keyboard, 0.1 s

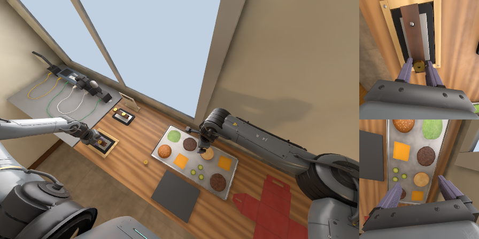R 118 659 210, -5 100 6, 14 -5 99, 94. L -566 821 270, 0 100 0, 75 0 66, 36. Base. Camera 908, 0 88 48, 100 0 0

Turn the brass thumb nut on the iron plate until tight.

L> q11
